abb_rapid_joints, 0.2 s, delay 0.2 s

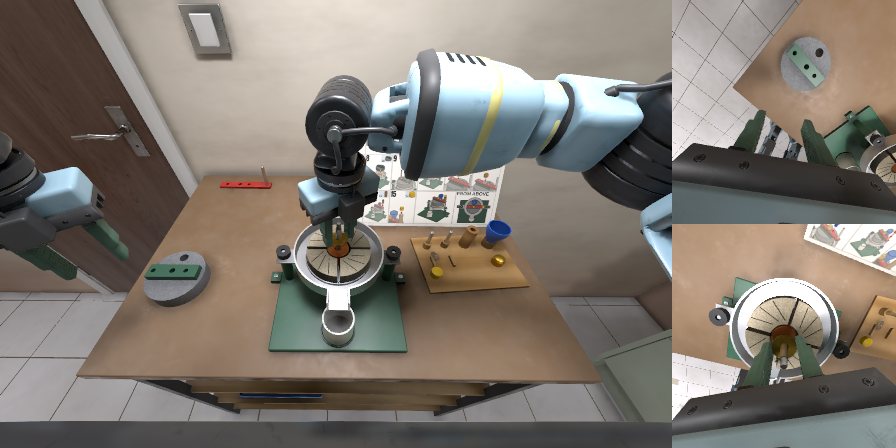R joints 127 14 -95 96 -79 87 51, 460 -4 152, 1 1 -100, 49 -87 0, 33. L joints 149 73 -109 126 -73 96 84, 373 336 200, 0 0 -100, 52 -86 0, 51. Torso joints 428. Base. Head 0 47. Camera 182 0 477, 68 0 -73, 0 -100 0
T_ROB_R: MoveAbsJ [126.6,14.1,-94.8,95.7,-78.7,86.6,51.3], vmax, fine, tool0;
T_ROB_R: g_MoveTo 32.6;
T_ROB_L: MoveAbsJ [149.4,72.5,-108.5,126.4,-73.1,96.3,84.3], vmax, fine, tool0;
T_ROB_L: g_MoveTo 50.5;
Set_torso [427.8];
Set_base [0.0,0.0,0.0];
Set_head [0.0,46.9];

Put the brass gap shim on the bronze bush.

T_ROB_R: MoveAbsJ [124.6,14.2,-96.3,96.4,-81.1,84.8,51.6], vmax, fine, tool0;
T_ROB_R: g_MoveTo 29.5;
T_ROB_L: MoveAbsJ [149.4,72.4,-108.5,126.4,-73.1,96.3,84.4], vmax, fine, tool0;
Set_head [-0.1,46.8];
